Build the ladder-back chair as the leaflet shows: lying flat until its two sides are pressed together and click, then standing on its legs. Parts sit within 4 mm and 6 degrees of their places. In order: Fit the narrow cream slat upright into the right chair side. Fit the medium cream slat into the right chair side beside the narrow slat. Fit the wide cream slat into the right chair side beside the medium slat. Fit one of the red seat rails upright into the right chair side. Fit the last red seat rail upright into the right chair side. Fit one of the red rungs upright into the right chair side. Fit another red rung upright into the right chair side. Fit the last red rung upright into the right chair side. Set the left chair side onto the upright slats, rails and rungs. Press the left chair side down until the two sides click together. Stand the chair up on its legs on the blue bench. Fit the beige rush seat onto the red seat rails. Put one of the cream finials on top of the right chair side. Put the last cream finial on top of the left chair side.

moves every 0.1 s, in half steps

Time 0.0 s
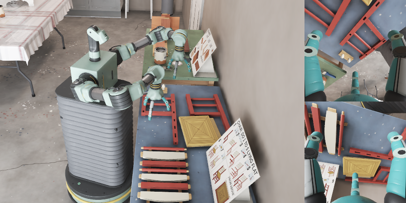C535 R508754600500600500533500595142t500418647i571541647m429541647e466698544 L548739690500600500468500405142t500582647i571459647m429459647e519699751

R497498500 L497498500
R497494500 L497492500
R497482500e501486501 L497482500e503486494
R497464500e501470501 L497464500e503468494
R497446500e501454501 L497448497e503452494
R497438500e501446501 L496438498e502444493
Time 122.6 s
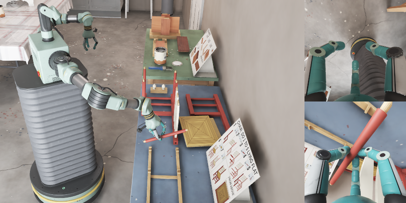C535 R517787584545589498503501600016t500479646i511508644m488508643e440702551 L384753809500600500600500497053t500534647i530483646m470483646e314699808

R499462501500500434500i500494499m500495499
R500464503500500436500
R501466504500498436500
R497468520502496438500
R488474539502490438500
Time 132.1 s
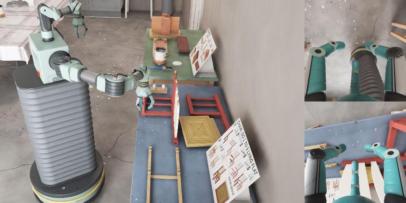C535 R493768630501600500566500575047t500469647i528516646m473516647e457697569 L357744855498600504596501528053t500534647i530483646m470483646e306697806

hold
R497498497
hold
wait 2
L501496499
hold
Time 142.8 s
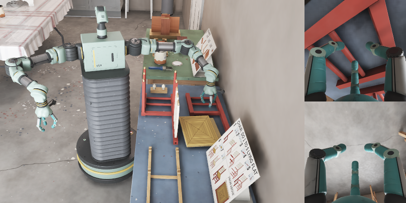C535 R352787602500600500556500417047t500469647i528516646m473516647e302715650 L609803695505600500502500400055t500535647i530482647m470481647e567722749

L497462448i500501500m500501500
L499470432i500501500m500502500
L499474424
L499476426
L498482449
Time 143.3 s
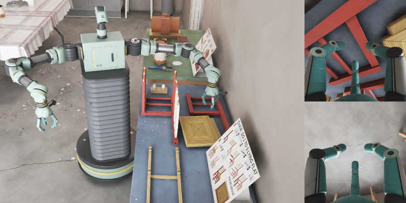C535 R352787601500600500556500417047t500469647i528516646m473516647e302715650 L609797680505600500502500400054t500535647i530483647m470482647e567723738

hold
hold
hold
L501526501499502499500
L503554500
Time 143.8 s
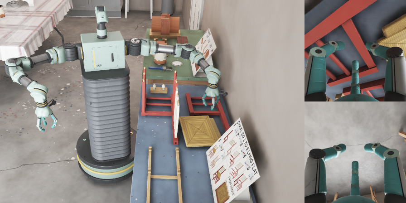C535 R351787602500600500556500417047t500469647i528516646m473516647e302715651 L609799678506600500501500400054t500535647i530483647m470482647e567724736

L503566500e499520473
L503556500
L501544501
L499536501
L499522501
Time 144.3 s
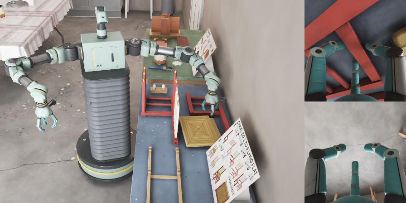C535 R352787601500600500556500417047t500469647i528516646m473516647e302715651 L610811678506600500501500400054t500535647i530483647m470482647e567728732

hold
hold
hold
Lt500496500i496502500m504503500
Lt500488500i489506500m511506500
Lt500488500i489506500m511506500
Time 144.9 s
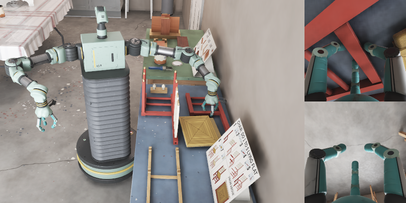C535 R352787601500600500556500417047t500469647i528516646m473516647e302715651 L610812678506600500501500400041t500527647i524485647m475486647e567728731

Lt500488500i489506500m511506500
Lt500493496i492506495m509506495
Lt500482490i480515486m521515486
Lt500472482i470521475m530521475
L499496501t500470483i475520480m525520480
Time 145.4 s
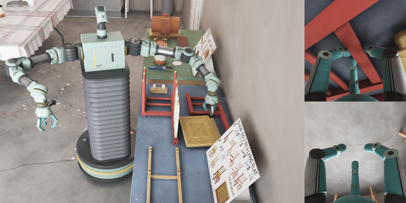C535 R352787601500600500556500417047t500469647i528516646m473516647e302715650 L610812678506600500501500400020t500526646i507488640m493488640e567729731

Lt500467481i482521485m518521485
Lt500468483i488521489m512521489
Li489522489m511522488
hold
Lt500468482i490523487m510523487
Li491523488m510523488
Lm509524488
Li492524489m508524489
L497494500t500467481i493524489m507524489
Li494524490m506525489
hold
Li496525490m504525490
hold
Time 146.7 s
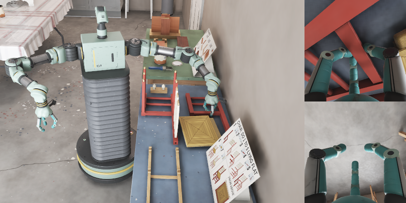C535 R352787601500600500556500417047t500469647i528516646m473516647e302715650 L610812678506600500501500400019t500528646i507490641m493490642e567728731

Lt500465480i497525491m503525490
Li498525491m502525491
R497496503 L497490500
R497486503e503488497 L497482500e500488494
R499472501e503474497 L499466501e500474494
R497454500e504458496 L499450501e500458494
R497442500e503450497 L497434503e500448500
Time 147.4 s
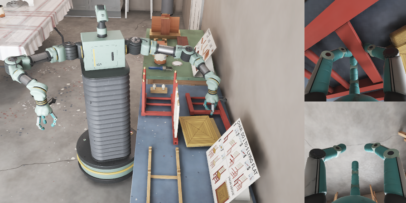C535 R352783601500600500556500417047t500469647i528516646m473516647e302712651 L610808677506600500501500400019t500528646i507490642m492490642e567725731

R496446501e503452497 L497438503e500452497
R497448503e503454497 L497438503e500454497
R497450503e503454497 L499444501e499452493
R499448501e504450496 L499444501e499450493
R497452503e504452496 L499446501t500464479i498525491e499452493
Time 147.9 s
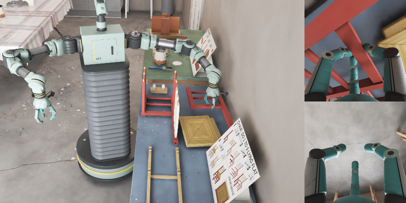C535 R352771601500600500556500417047t500469647i528516646m473516647e302701651 L610796677506600500501499400019t500528646i507490642m492490642e567713732

R499452501e504454496 L497446503e500456494
R497458503e504460496 L497452503e497458494
R496454501e504456496 L496448501e499456493
R496450501e504450496 L496444501e499450493
R497446500e504446496 L496440501e499448493
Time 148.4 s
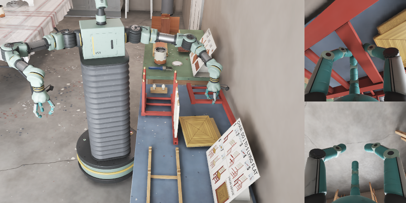C535 R352761601500600500556500417047t500469647i528516646m473516647e302690651 L610786677506600500501500400019t500528646i507490642m492490642e567703732

R499446501e504446496 L497440503e499448493
R499452501e506448494 L499448501e499450487
R497464503e504458496 L499460501e499460487
Lt500463478i499525491m502525491
hold
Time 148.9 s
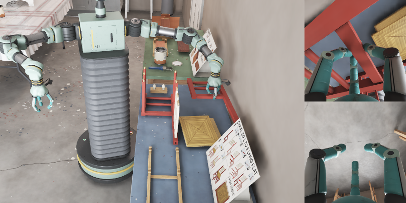C535 R352752602500600500556500417047t500469647i528516646m473516647e302680651 L610777677506600500501499400019t500528646i507490642m492490642e567693731

L496492501
hold
hold
hold
L487452498
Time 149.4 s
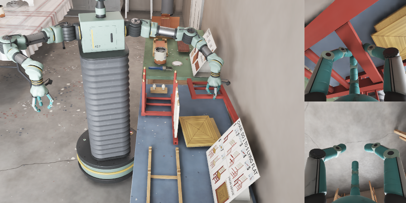C535 R352752602500600500556500417047t500469647i528516646m473516647e302680651 L610777677506600500501500400019t500528646i507490642m492490643e567693731

L480412494
L473380489
L472374491
L472376491
L473376489
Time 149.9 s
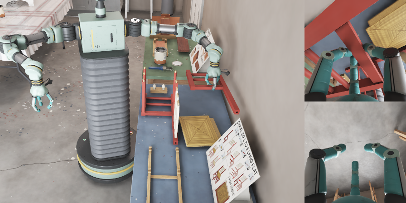C535 R351752602500600500556500417047t500469647i528516646m473516647e302680651 L605755675506600499501499400019t500528646i508490642m492491643e568686737

L472378488
L469382488501502501500
L457396486501508501500
L442416483503514500500
L421444478503524500500
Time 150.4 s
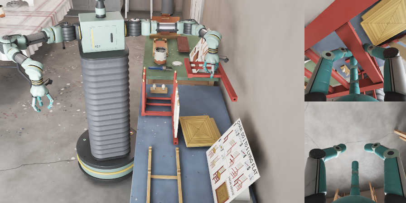C535 R352752601500600500556500417047t500469647i528516646m473516647e302680651 L598733673506600499497499400019t500528646i508490642m492491643e568681738

L406466474501532499500
L393482472501538499500
L388490472503540500500
L385492472503542500500
L385494469501542501500
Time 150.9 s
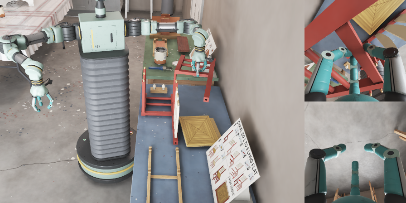C535 R352752602500600500556500417047t500469647i528516646m473516647e302680651 L575729666506600499470501405019t500528646i508490642m492491643e568680737

L385494469501542501500
L386494470501540501500e498490455
L386492470503540500500
L388492472501540499500
L385494472503542500500
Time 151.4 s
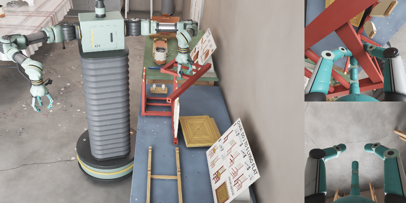C535 R351752601500600500556500417047t500469647i528516646m473516647e302680651 L550729660506600498442502418019t500528646i508490642m492491643e567679728

L388494472501542501500
L386494470501542501500
L388494472500542500500
L386494470501542499500
L388494472501540499500
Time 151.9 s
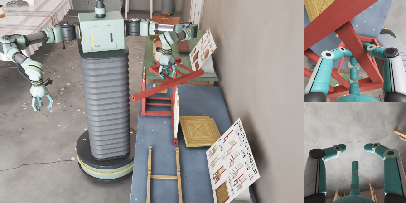C535 R351752601500600500556500417047t500469647i528516646m473516647e302680651 L526729653505600497419503441019t500528646i508490642m492491643e564678711

L388494472501540499500
L388494472500540500500
L388494472501542501500
L395494473501540501500
L427494481500528500500
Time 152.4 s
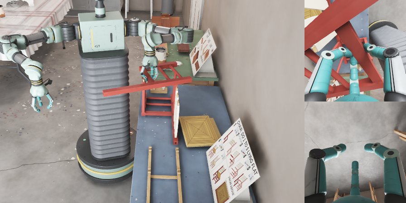C535 R351752601500600500556500417047t500469647i528516646m473516647e302680651 L501729647504600497405503469019t500528646i508490642m492491643e555677690

L463494493
hold
L501494504500500500500t500467483i479517480m521517480
hold
hold
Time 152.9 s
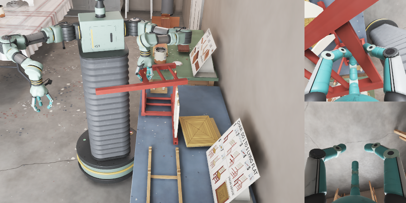C535 R351752602501600500556500417047t500469647i528516646m473516647e302680651 L496729645504600496403503475019t500527646i506489641m494489642e552677686

Li482519482
Lm518519482
L501496504
hold
hold
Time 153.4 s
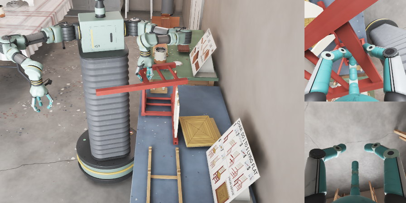C535 R351752601501600500556500417047t500469647i528516646m473516647e302680651 L496729645504600496403503475019t500527646i506489641m494489641e552677687

L501496504i483520483m518520482
hold
hold
B501499502
B503497507
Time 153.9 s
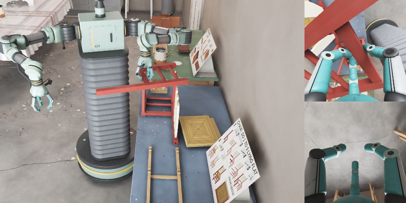C535 R352752601501600500556500417047t500469647i528516646m473516647e302680650 L497729646504600496403503474019t500527646i506489641m494489641e552677687

B506493515
B509488524
Li484521483m517521482 B513484533
B517480541
B520477548
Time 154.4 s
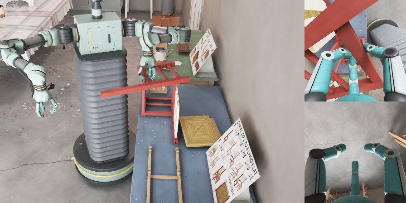C535 R361752586500600500565500424047t500469647i528516646m473516647e305680632 L500729646504600496407503464018t500527646i506489641m494489641e551677692

B522474555
B525472561
B528469567
B530466573
B532464578
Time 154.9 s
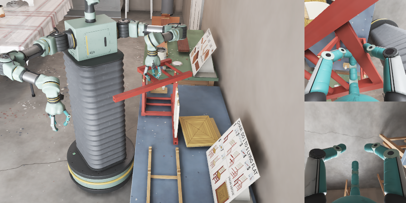C535 R387752558500600500581500441047t500469647i528516646m473516647e321680591 L508729650505600498418503443018t500527646i506489641m494489641e547677706

B534463581
Li485521484m516521483 B536462583
B536461585
B537461586
B537460587
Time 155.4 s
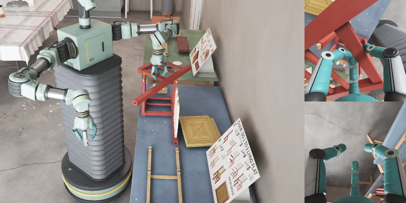C535 R428752531500600501595500469047t500469647i528516646m473516647e355680544 L516729655506600499439503421018t500527646i506489641m494489641e536677721

B536461586
Lt500467482 B535461585
B535462582
B533464579
L500494503501500499500 B531466575
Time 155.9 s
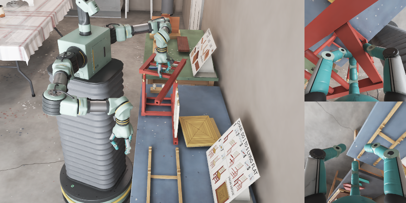C535 R475752519500600501600500498047t500469647i528516646m473516647e401680509 L522729663506600501465503406018t500527646i506489641m494489642e522677732

B529468570
L497494506i486522484m515521484 B527470565
B524473558
B521475552
B518479544
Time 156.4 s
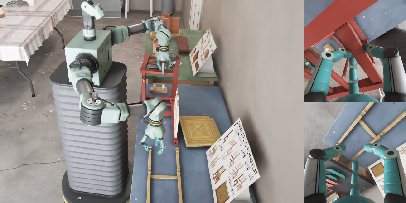C535 R510752519500600501598500520047t500469647i528516646m473516647e442680493 L524729670505600503486503401018t500527646i506489641m494489642e509677738

B515482537
B512486529
B508490521
B504495512
Li487522485m514521484
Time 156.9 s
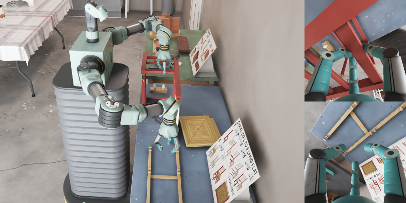C535 R523752521500600501596500528047t500469647i528516646m473516647e460680489 L525729673505600503494504400018t500527646i506489641m494489642e503677739

hold
hold
hold
hold
hold
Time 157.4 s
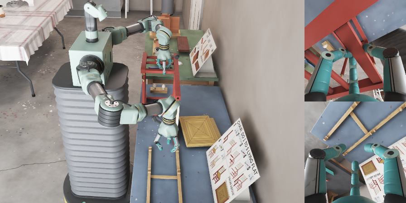C535 R522752522500600501596500528047t500469647i528516646m473516647e460680489 L525729673505600503494503400018t500527646i506489641m494489642e503677739

hold
hold
R506502530520504503500 L497504503
R518510557541508505500 L498514504i488522486m513522485
R528516576555512508500 L500522506500498500500
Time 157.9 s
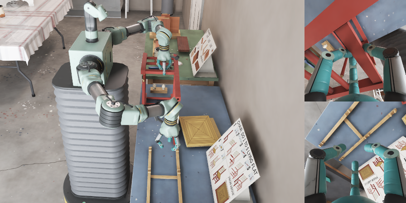C535 R524753528498599515597498525047t500469647i528516646m473516647e461681490 L525731674505600503494504400018t500527646i506489641m494490642e503677739

R529518580559512507500 L501524507
R530518581559512507500 L500522506
R528518581559512507500 L498522507
R528518581559512507500 L497522506499500499500
R528518581559514507500 L500522506499498499500
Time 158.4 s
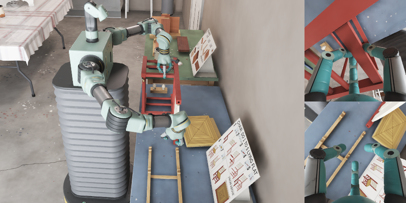C535 R531757547496582557599495514047t500469647i528516646m473516647e467689493 L526737675505600502495503400018t500527646i506489641m494490642e502681740

R529520583559514507500 L498514504
R528520581559514507500e527580532
R526520580558512506500e523592536 Lt500466481i489523486m512522485
R523518577555510506500e517610544
R523520577552510506500e508628555
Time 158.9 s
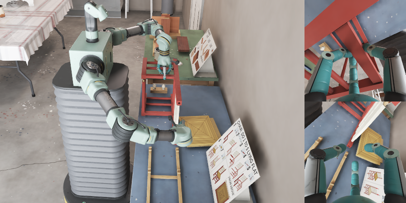C535 R539761565499550586600497503047t500469647i528516646m473516647e472707500 L526739675505600502496502400018t500527646i506490641m494490642e502683741

R522524578549512506500e504638568
R518534580541510505500e501630576
R512542580531508504500e504612579
R505550578518504502500e505592578
R502556575e505578575
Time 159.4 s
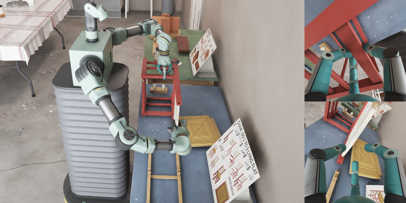C535 R543770582503527596600500497047t500469647i528516646m473516647e473733515 L526739675505600502496502400018t500527646i506490641m494490642e502683741

R499544557503502500500e506554558
R498524532 Li490523487m511522486
hold
hold
R497498500
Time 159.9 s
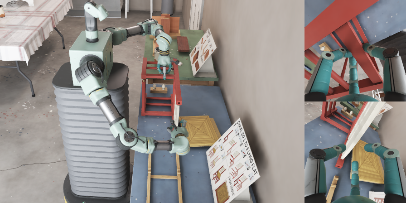C535 R543774588504526596600500496047t500469647i528516646m473516647e473740521 L526739675505600502496502400018t500527646i506490641m494490642e502683741

hold
L499498499
L497500497
L497504497
L497504497501500499500
L497504500
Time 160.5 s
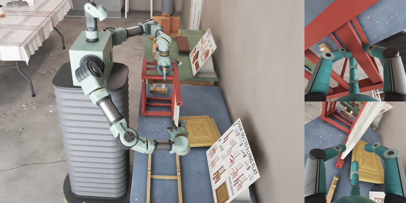C535 R543774588504526596600500496047t500469647i528516646m473516647e473740521 L526741675505600502496502400018t500527646i506490641m494490642e502684741

L497506500
L497506500t500466480i491523487m510522487
L497506500
L497506500
L497506500
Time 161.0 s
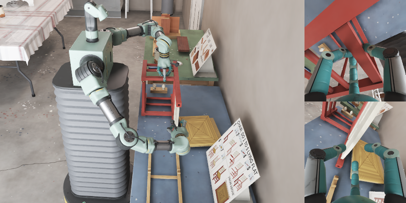C535 R543774588504526596600500496047t500469647i528516646m473516647e473740521 L526743675506600502496502400018t500527646i506490641m494490642e502685741

L497506500
L497506500
hold
L496500498
hold
Lm509523487
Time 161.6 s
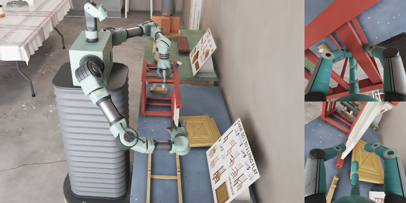C535 R543774588504526596600500496047t500469647i528516646m473516647e473740521 L526745675506600502496503400018t500527646i506489641m494490642e502686741

hold
Li492524488
L497502500
L497508500
L497514500
L497516500
L497518500
L497520500m508523488
